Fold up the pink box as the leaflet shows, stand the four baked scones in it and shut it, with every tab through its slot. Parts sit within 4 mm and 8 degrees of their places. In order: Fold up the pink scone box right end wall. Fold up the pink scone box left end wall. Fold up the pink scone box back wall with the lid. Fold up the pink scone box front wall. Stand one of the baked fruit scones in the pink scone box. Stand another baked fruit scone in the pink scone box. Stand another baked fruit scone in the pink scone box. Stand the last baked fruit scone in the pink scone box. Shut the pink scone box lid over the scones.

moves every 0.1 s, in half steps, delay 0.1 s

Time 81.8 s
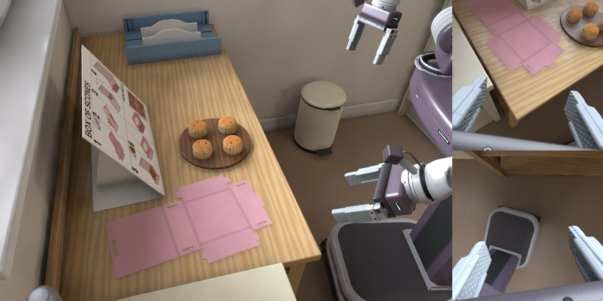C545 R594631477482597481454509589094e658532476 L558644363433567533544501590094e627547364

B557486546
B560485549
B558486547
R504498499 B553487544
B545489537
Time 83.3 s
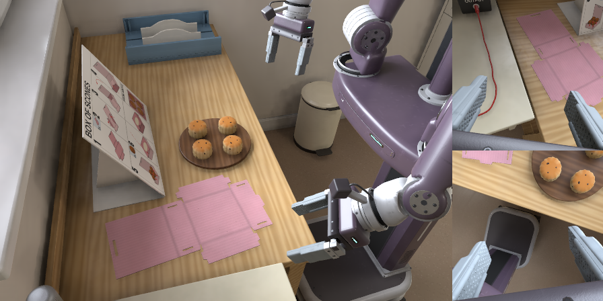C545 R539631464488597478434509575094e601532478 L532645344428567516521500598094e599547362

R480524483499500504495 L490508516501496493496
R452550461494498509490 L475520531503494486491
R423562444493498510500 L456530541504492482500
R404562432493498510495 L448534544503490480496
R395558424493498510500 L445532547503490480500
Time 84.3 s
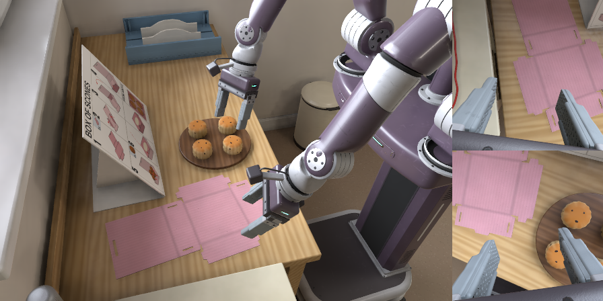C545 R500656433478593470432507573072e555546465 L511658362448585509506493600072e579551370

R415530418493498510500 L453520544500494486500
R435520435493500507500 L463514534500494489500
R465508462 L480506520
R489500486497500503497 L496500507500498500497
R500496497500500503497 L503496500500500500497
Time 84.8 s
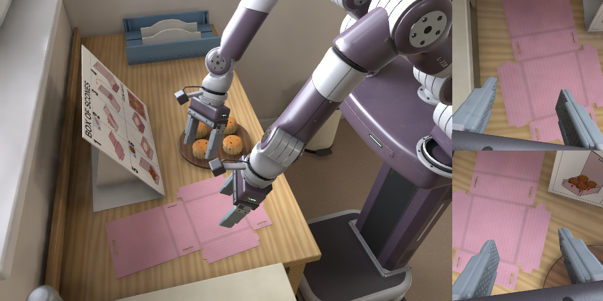C545 R483663417474591466431507572070e541559455 L500663371457590506500493600072e566554375

L503496500
R500498500499500501500
hold
hold
hold
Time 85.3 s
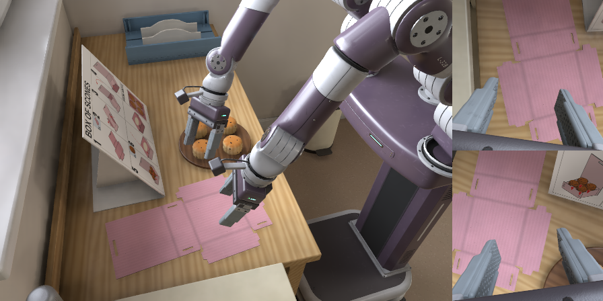C545 R483663416473590466431506572069e541559455 L501663371458590506501493600069e566554375

R503498500
hold
R503498500
L504498501
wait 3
R503522500499508501491 L506522497499492504491
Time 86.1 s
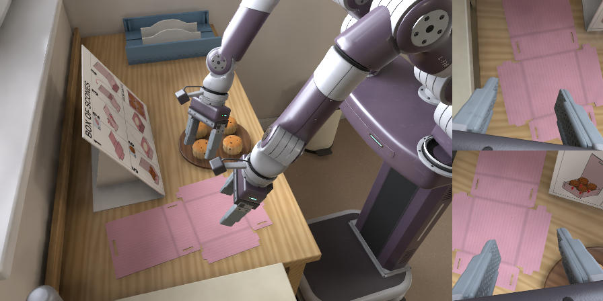C545 R483663416473590466431506572069e542559455 L501663371457590506501493600069e566554376

R503548503497516506500 L510548493499486507500
R504560504499518507480 L514560489497484506481
R503560506499518507500 L518562490496482507500
R506564506497520508500 L518564490496482507500
R506564506497522508497 L517564491496480507496
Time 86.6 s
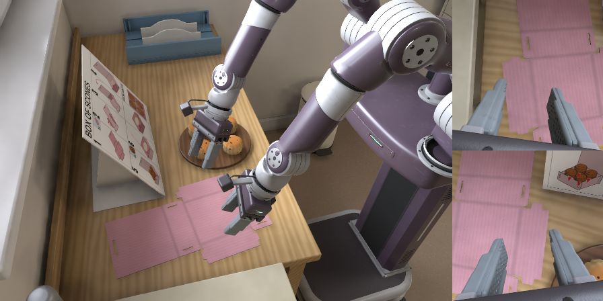C545 R483675417466589469439505579049e541568453 L503675369453588500489495599050e568565376

R503560506497528506500 L513560493497474506500
R499556504499534501500 L507556493500468503500
R496544501499534499500 L501546493501464501500
R494538500499532499500 L499538496503468500500
R497532500499522496500 L499532499506478497500
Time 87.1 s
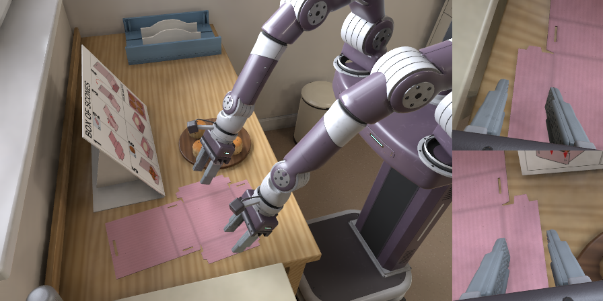C545 R483691418456587477462505592046e545584451 L505691366452587486465495593046e576587381

R500528500499510493500 L500530500506490497500
R501524501 L500524500504496499500
R501518501 L501516501
hold
L501506501
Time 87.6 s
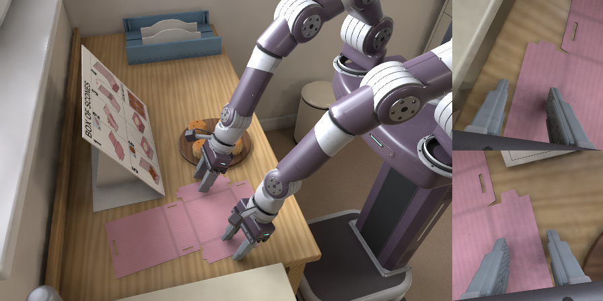C545 R482698418457588481472507596046e542589448 L505698366455588485455493589046e574592381

hold
hold
R503502500 L503504503
R503500500 L501502504
R504500496 L501502507
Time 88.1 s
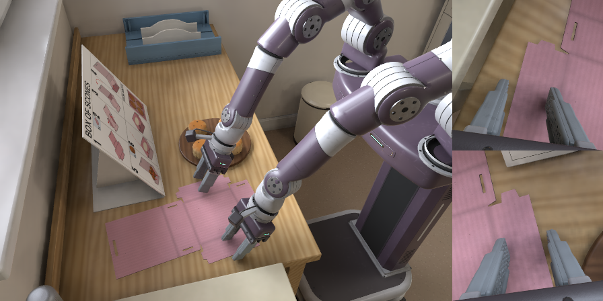C545 R482698418457588481472506596046e542590448 L505698366456588484455493589046e574593381

R504500493 L499502510
R506500491 L497502511
R506500491 L497502511
R504500493 L499502510
R504498496 L500500508
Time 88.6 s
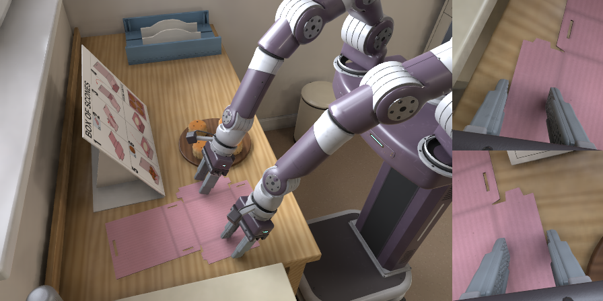C545 R483698416457588482472506596047e543589447 L504698367456588484455494589047e573593382

R504494496 L499494507
R504488496 L499490507
R503484494 L499484507
R501486496 L500486506
R501492501 L500492500
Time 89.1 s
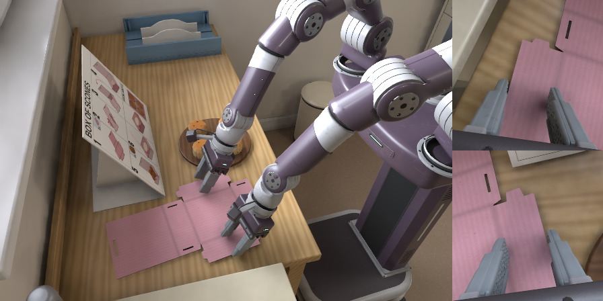C545 R483696416457589482472506596047e543588447 L504696368456588484455494589047e574591382

R497498511 L506500491
R497508511 L504508490
R499514507 L503514494
R503512497 L501510504
R506502489 L499502513
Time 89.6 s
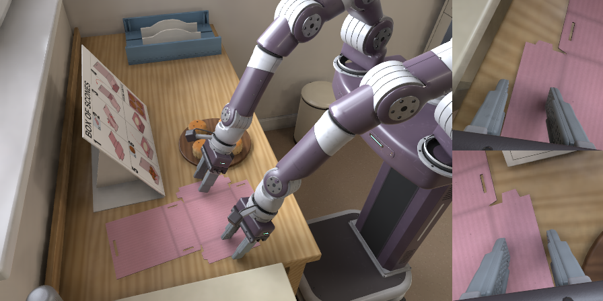C545 R483698418458589481472507596046e542589448 L505698366456588485455493589046e573592381

R504496490 L496498510
R503492494 L497492506
R506484494500498500500 L499484507500502500500
R506478494 L500478508499504501500
R507474493500496500500 L499474510499506501500
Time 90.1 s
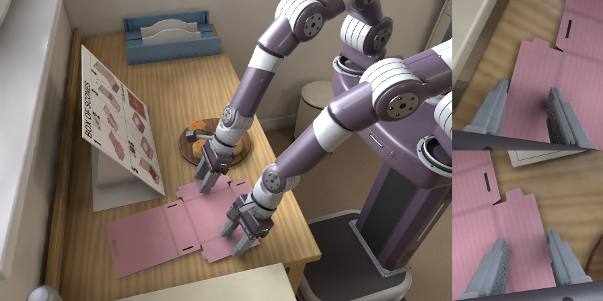C545 R483696416457589482471506596047e543588447 L504696368456589484455494589047e573591382

R508474489501494501500 L496474513
R507474487501494501500
R510476484500494500500
R511478480500494500500 L500498503
R510480479503494500500
